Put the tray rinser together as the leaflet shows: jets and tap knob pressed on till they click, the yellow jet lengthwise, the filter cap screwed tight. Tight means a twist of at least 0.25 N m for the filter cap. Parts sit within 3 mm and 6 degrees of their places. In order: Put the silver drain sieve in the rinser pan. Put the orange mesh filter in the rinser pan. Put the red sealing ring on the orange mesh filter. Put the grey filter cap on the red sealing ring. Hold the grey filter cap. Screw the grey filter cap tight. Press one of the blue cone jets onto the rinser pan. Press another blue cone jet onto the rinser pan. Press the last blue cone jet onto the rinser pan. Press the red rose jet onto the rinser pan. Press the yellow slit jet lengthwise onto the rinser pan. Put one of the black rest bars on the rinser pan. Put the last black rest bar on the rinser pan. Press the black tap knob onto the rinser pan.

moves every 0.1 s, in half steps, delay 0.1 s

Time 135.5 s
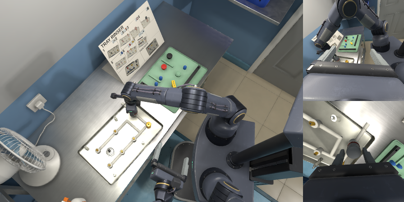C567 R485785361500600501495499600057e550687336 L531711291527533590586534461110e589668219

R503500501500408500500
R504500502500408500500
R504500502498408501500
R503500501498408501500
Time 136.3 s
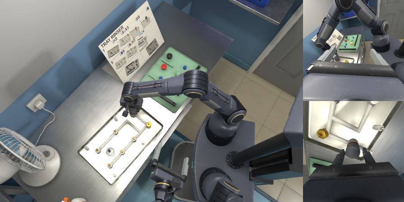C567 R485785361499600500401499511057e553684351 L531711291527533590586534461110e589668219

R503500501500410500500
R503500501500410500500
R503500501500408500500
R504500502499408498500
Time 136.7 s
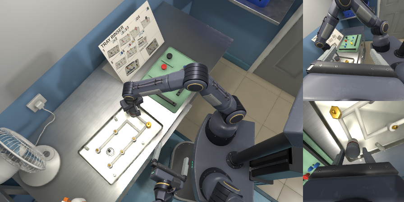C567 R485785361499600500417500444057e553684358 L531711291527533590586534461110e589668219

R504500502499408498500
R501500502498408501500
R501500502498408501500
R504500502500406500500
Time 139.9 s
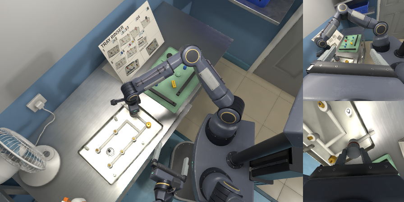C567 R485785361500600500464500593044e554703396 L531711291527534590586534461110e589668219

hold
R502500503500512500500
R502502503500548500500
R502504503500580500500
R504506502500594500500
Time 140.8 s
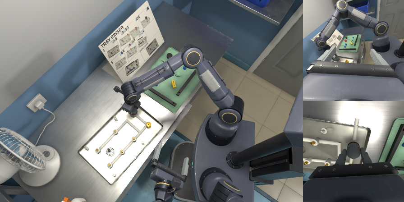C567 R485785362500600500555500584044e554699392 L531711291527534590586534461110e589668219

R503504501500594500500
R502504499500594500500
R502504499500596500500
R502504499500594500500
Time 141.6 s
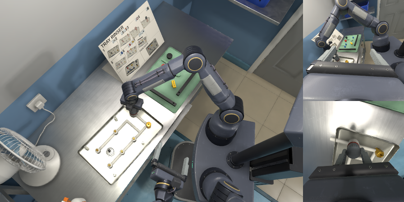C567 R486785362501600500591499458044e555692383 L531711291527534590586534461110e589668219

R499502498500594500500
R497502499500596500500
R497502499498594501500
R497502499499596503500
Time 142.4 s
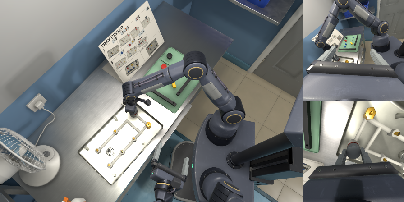C567 R486785361501600499472500404044e554687373 L531711291527534590586534461110e589668219

R497504502502594503500
R497502502502596503500
R498502504501598502500
R498504504501596502500
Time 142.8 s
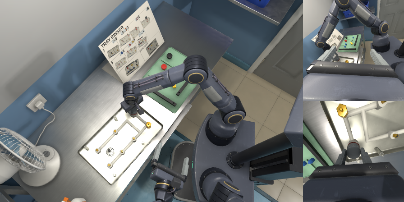C567 R486785361500600499417500445044e554685367 L531711291527534590586534461110e589668219

R498504504503596501500
R499502506503596501500
R499502506501596502500
R499504506501594502500
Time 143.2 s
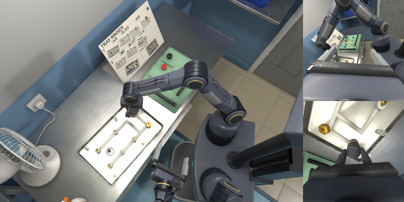C567 R486785361500600499401500513044e553684360 L531711291527534590586534461110e589668219

R500504504503594501500
R500504504503594501500
R500504504500596500500
R500504504501596502500
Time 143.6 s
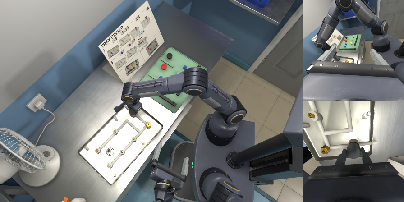C567 R485785361500600500433500574044e553684353 L531711291527534590586534461110e589668219

R502504503501594502500
R502504503500596500500
R502504503502596499500
R504504502502588499512
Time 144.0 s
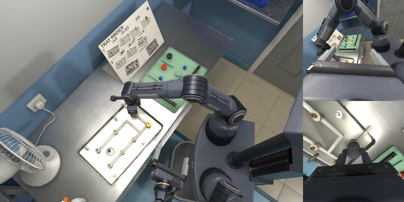C567 R485785361500600500497500600044e551685346 L531711291527534590586534461110e589668219

R504502502501554502500
R503502501
hold
hold
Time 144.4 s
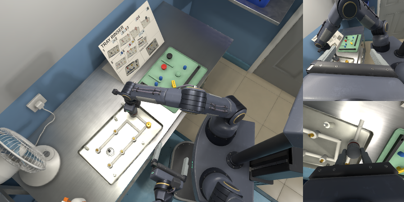C567 R485785361500600500529500596051e550688335 L531711291527534590586534461110e589668219

hold
R504496502500492500500
R504494502500458500500
R502496503500424500500
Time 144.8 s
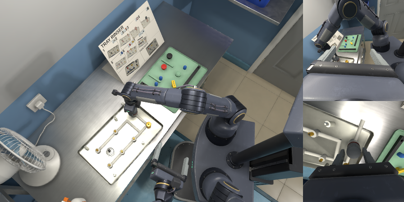C567 R485785361500600500522500597056e550688335 L531711291527534590586534461110e589668219

R501498502500410500500
R501500502500406500500
R504500502500406500500
R503500501500408500500
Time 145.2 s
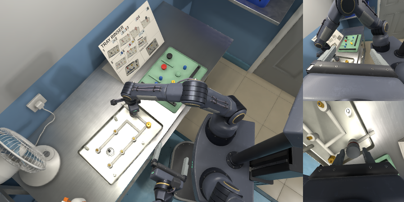C567 R485785361500600501456499590056e551686341 L531711291527534590586534461110e589668219

R503498501498408501500
R503500501498406501500
R504500502500408500500
R504500502500406500500
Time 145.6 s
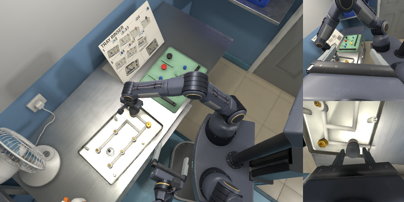C567 R485785361499600500408499539056e552684349 L531711291527534590586534461110e589668219

R504500502500408500500
R503500501500410500500
R503500501500408500500
R504500502500408500500
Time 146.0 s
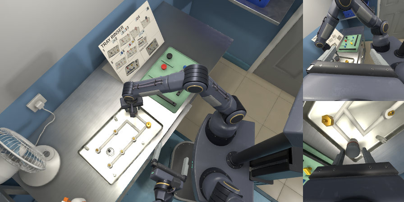C567 R485785361499600500404499472056e553684356 L531711291527533590586534461110e589668219

R504500502499406498500
R503500501499408498500
R503500501500406500500
R504500502498406501500
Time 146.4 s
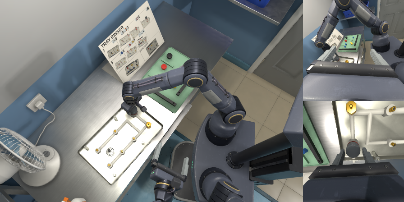C567 R485785361500600500446500416056e554684362 L531711291527534590586534461110e589668219

R504500502498406501500
R502500503500406500500
R503500501500408500500
R503502501500408500500
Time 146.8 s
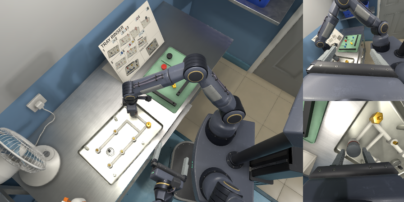C567 R485785361500600500514500401056e554686369 L531711291527534590586534461110e589668219

R504500502500406500500
R503500501500406500500
R503500501500408500500
R504502502500408500500
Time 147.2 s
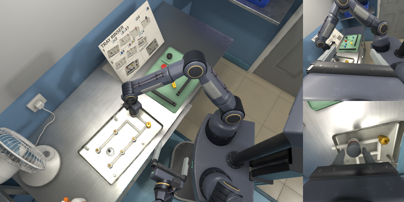C567 R485785361501600500575499434056e554687374 L531711291527534590586534461110e589668219

R504500502498408501500
R503500501498408501500
R501500502500406500500
R502500503500406500500
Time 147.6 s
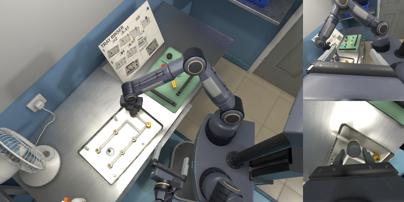C567 R485785361500600500600500498056e555690379 L531711291527534590586534461110e589668219

R504500502500406500500
R504500502500408500500
R503500501500408500500
R503500501498408501500
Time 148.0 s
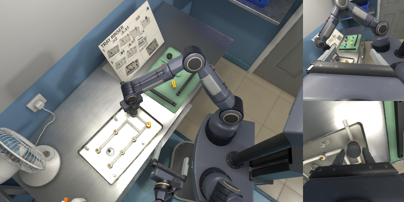C567 R485784361501600501577499564056e554692384 L531711291527534590586534461110e589668219

R503502501498408501500
R504502502500408500500
R504500502500408500500
R502500503500406500500
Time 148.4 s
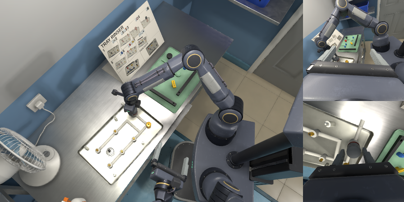C567 R485785361500600501517499598056e554695388 L531711291527534590586534461110e589668219

R503500501500414500460
R503500501500442500460
R504500502498474501460
hold
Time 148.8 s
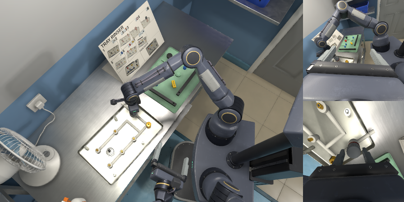C567 R485785361500600501466499594056e554700393 L531711291527533590586534461110e589668219

hold
R501500502503500501460
R501500502503500501490
R501500502501500502490
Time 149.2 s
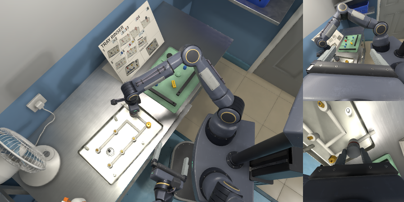C567 R486785361500600500465500594044e554703396 L531711291527534590586534461110e589668219

R501500502501500502490
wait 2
R501500502501520502500
R501502502501558502500
R501504502501584502500
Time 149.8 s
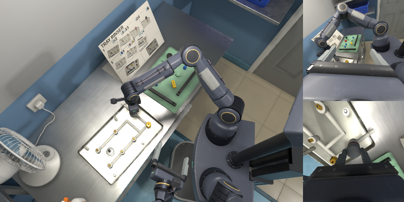C567 R486785361500600500476500597044e554703396 L531711291527534590586534461110e589668219

R501506502503592501500
R501506502503592501500
R501506502500592500500
R501504502500594500500
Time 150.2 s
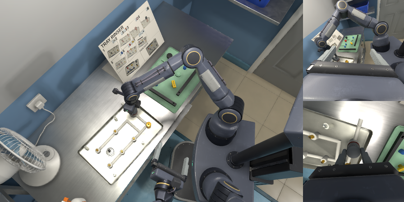C567 R486785361500600500542500591044e554699392 L531711291527534590586534461110e589668219

R501504502500592500500
R501504502502594499500
R501504502502594499500
R500504500502592499500
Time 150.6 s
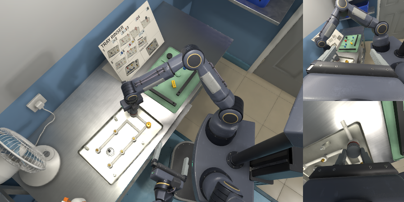C567 R486785362501600500590499543044e554696388 L531711291527534590586534461110e589668219

R500504500500594500500
R500504500500594500500
R500504500500594500500
R500504500500592500500
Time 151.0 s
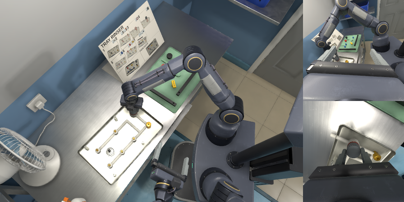C567 R486785362501600500597499475044e554692384 L531711291527534590586534461110e589668219

R500504500500592500500
R500504500500594500500
R498504501500592500500
R498502501500594500500
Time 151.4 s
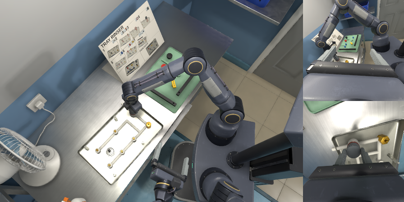C567 R486785361501600500559499419044e554690379 L531711291527534590586534461110e589668219

R498502501501594502500
R498502501499592503500
R498502501501594502500
R498502501501594502500
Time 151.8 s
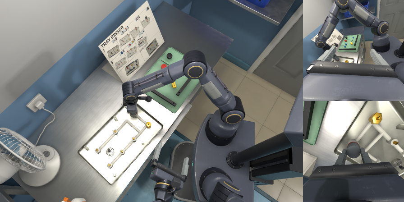C567 R486785361501600499494499400044e554687374 L531711291527534590586534461110e589668219

R498504501501594502500
R497504502501594502500
R497504502501594502500
R498504504503592501500
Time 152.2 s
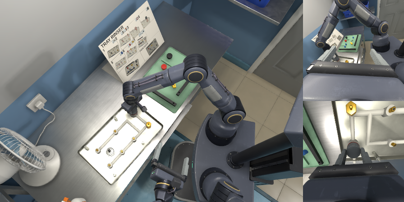C567 R486785361501600499432499427044e554686368 L531711291527534590586534461110e589668219

R498502504503594501500
R498504504503592501500
R499504503503592501500
R499504503503582501500
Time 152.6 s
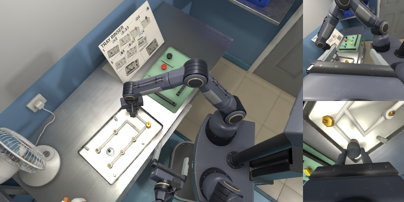C567 R486785361500600499401500488044e553684362 L531711291527534590586534461110e589668219

R499504503501568502500
R499504503500560500500
R499504503500556500500
R499504503500546500500
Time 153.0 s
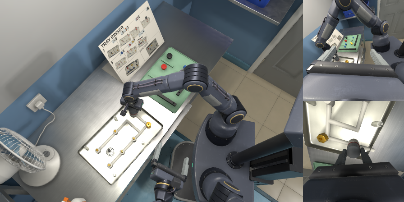C567 R486785361500600500407500538044e553684357 L531711291527534590586534461110e589668219

R499504503500530500500
R499504503500522500500
R499504503500522500500
R499504503501522502500
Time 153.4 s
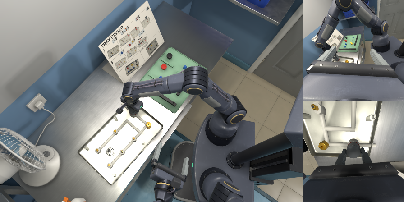C567 R486785361500600500418500557044e553684354 L531711291527534590586534461110e589668219

R499504503501520502500
R499504503501518502500
R499504503501514502500
R500504504498510501500
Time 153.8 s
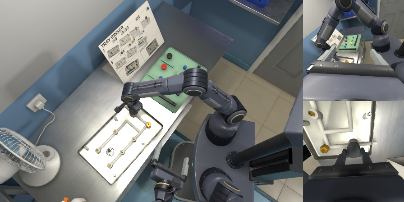C567 R486785361500600501425500566044e552684352 L531711291527534590586534461110e589668219

R500504504498510501500
R500504504500510500500
R499504503501510502500
R499504503499510503500
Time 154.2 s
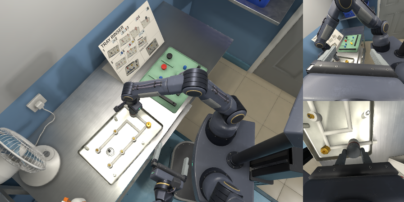C567 R486785361501600500428500569044e552684352 L531711291527534590586534461110e589668219

R500504504499510503500
R500504504501510502500
R500504504500510500500
R502504503500510500500
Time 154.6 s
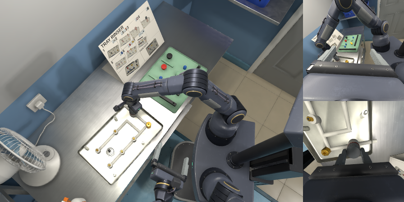C567 R486785361500600500432500573044e552684352 L531711291527534590586534461110e589668219

R502504503501510502500
R502504503501512502500
R502504503500516500500
R502504503500520500500
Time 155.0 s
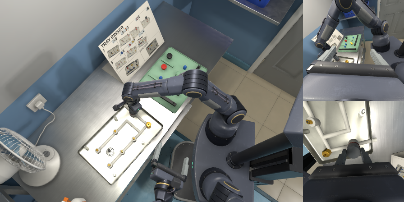C567 R486785361500600500436500577044e552684351 L531711291527534590586534461110e589668219

R502504503501522502500
R502504503501520502500
R503500501500500500500
hold
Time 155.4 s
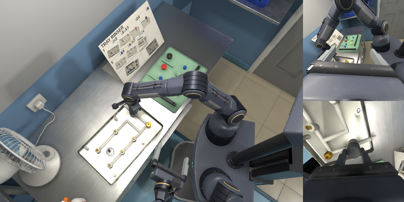C567 R485785361500600501444500583043e552684350 L531711291527534590586534461110e589668219

hold
hold
hold
R504500502500496500513
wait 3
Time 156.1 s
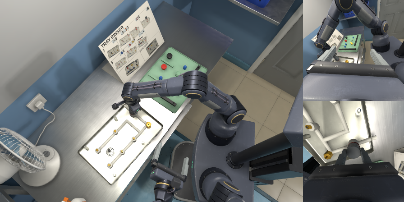C567 R485785361500600501443500582043e552684350 L531711291527534590586534461110e589668219

hold
hold
hold
hold
R509478511496504505500
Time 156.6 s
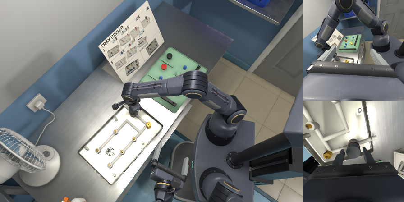C567 R486785361500600501442500582056e552684350 L531711291527534590586534461110e589668219

R522458524494510509480
R544460550491514515500
R560476571489518519500
R568486584490520521500
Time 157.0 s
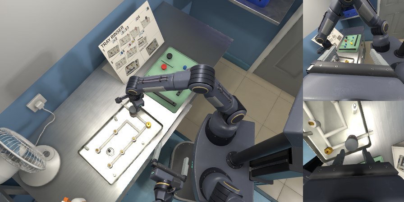C567 R490779366494600497447499585048e560678355 L531711291527533590586534461110e589668219

R567492583490518521500
R570496583491516520500
R571496585491518520500
R569498582493518519500
